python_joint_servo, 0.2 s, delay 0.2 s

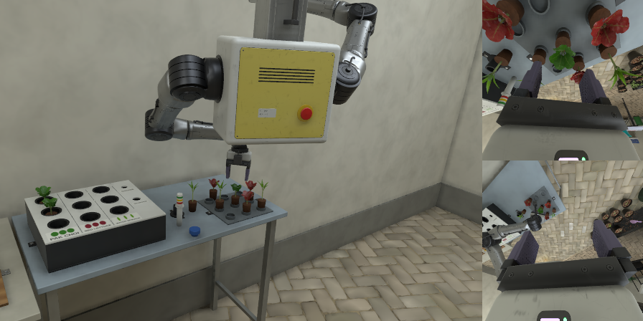R joints 131 37 -112 83 121 -98 41, 545 -248 654, 0 0 -100, 0 -100 0, 94. L joints 56 12 -94 99 62 -89 64, 358 -28 141, -11 6 -99, -42 -91 0, 66. Torso joints 510. Base. Camera -1007 407 706, 90 -29 -33, -29 -96 7
right.servo_j([2.281, 0.653, -1.958, 1.444, 2.104, -1.716, 0.720])
right.gripper.move(0.094)
left.servo_j([0.976, 0.218, -1.634, 1.730, 1.077, -1.545, 1.117])
left.gripper.move(0.066)
torso.move(0.510)
base.move(0.000, 0.000, 0.000)

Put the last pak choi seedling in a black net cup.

left.servo_j([0.969, 0.218, -1.637, 1.722, 1.066, -1.535, 1.113])
